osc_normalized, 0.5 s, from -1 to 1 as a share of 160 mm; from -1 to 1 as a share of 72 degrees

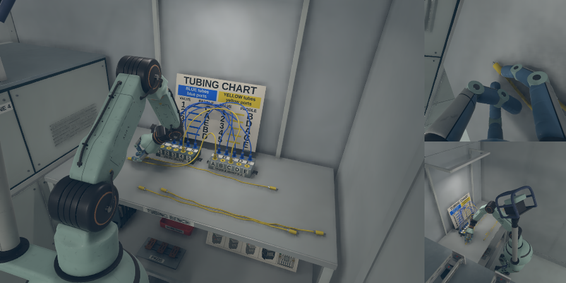R 475 176 38, -2 76 -65, 1 -65 -76, 29, tips 0 28 102, 17 9 146, -17 10 147. Base. Camera -447 -423 712, 84 22 -49, 28 -96 4

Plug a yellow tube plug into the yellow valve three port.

[-0.002, 0.049, -0.118, 0.000, 0.000, 0.000, 0.60, 0.000, 0.000, 0.000, 0.000, 0.000, 0.000, 0.000, 0.000, 0.000, 0.000, 0.000, 0.000]
